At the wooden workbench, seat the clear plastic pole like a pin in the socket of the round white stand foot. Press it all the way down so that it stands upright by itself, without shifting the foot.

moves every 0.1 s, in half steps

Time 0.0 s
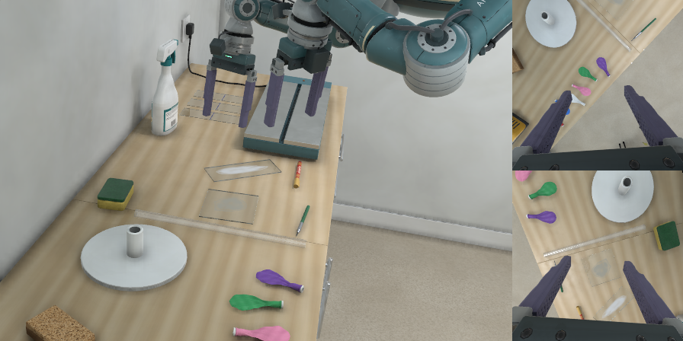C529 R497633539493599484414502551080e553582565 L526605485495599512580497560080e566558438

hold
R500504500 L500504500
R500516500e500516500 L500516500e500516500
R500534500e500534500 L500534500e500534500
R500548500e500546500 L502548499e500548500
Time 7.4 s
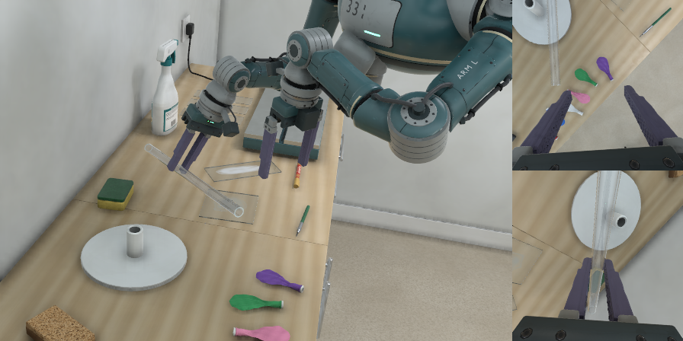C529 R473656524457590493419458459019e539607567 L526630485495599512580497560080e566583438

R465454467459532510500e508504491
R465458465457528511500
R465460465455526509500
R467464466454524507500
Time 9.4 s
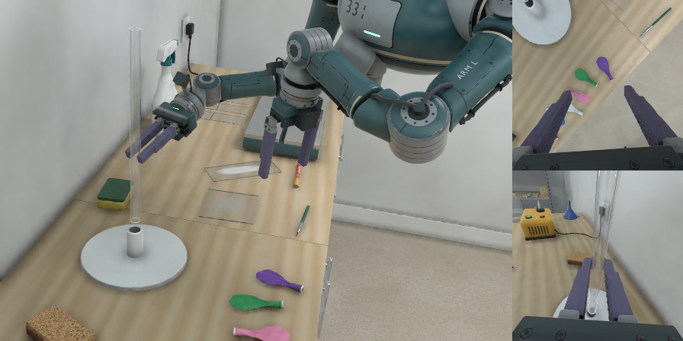C529 R455641504449532420416500554019e539608563 L526630485495599512580497560080e566583438

R500516500
R500512500
R502508499
hold
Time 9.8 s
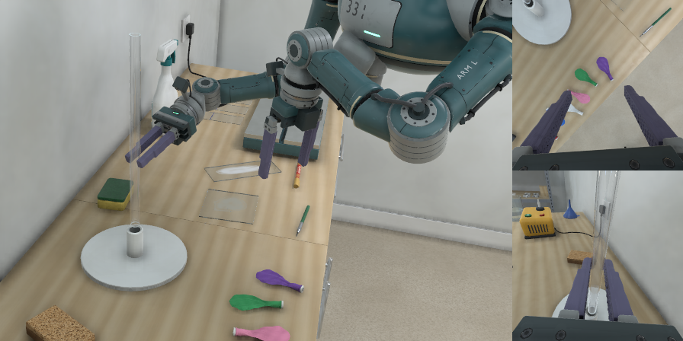C529 R455643503449532420416500554019e538608562 L526630485495599512580497560080e566583438

hold
hold
R500502500
R498506499
R497508497
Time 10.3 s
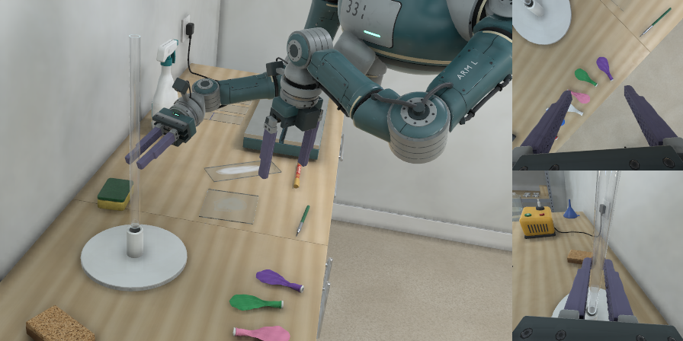C529 R455643503449532420416500554019e538608562 L526630485495599512580497560080e566583438

R499510498
R500512500
R500512500
R500510500
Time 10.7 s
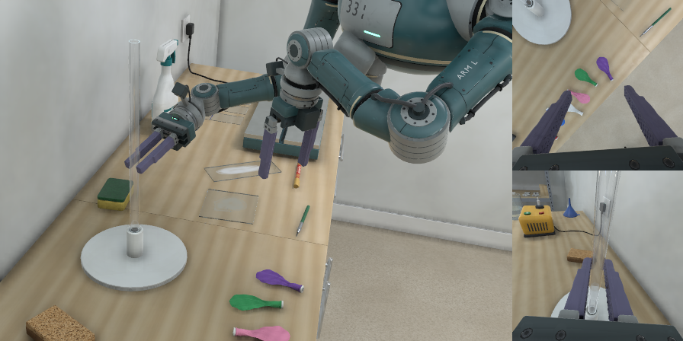C529 R455646503449532420416500554019e537608560 L526630485495599512580497560080e566583438

R500512500
R500512500
R500512500
R500512500
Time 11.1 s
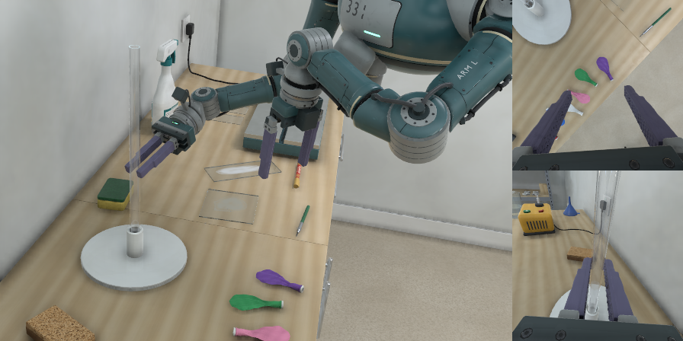C529 R455648503449532420416500554019e537608560 L526630485495599512580497560080e566583438

R500512500
R500512500
R500512500
R500512500
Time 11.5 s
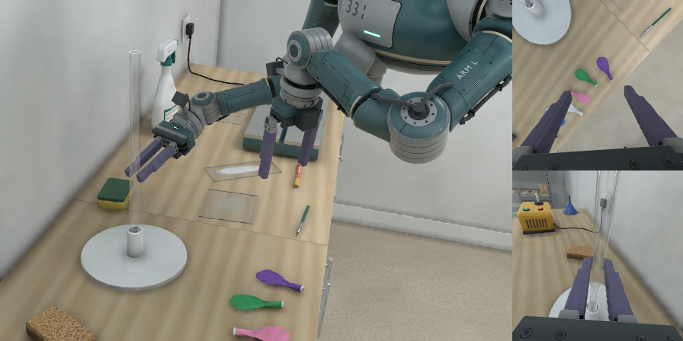C529 R455651503449532420416500554019e536608558 L526630485495599512580497560080e566583438

R500512500
R500512500
R500512500
R500512500
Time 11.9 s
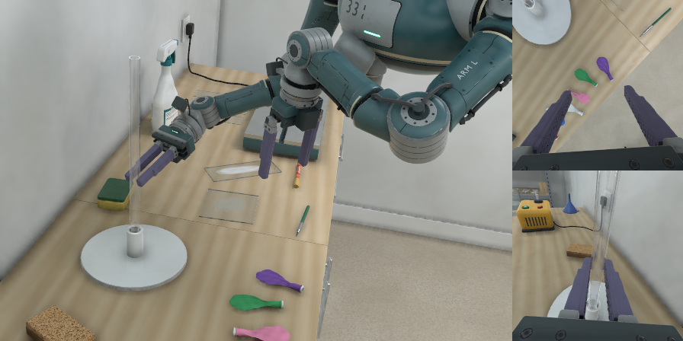C529 R455653503449532420416500554019e535608557 L526630485495599512580497560080e566583438

R500512500
R500512500
R498510501
R498512501
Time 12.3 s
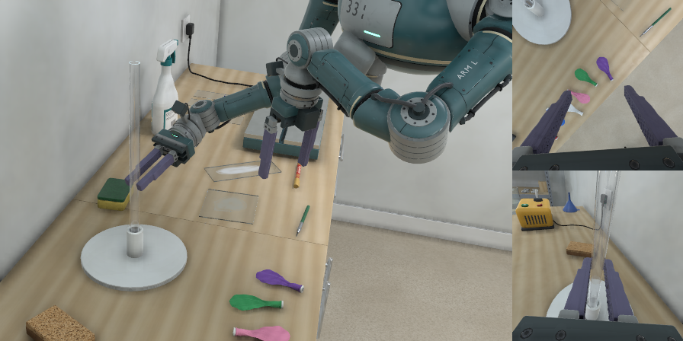C529 R455655503449532420416500554019e533608556 L526630485495599512580497560080e566583438

R500512500
R500512500
R500512500
R501512502
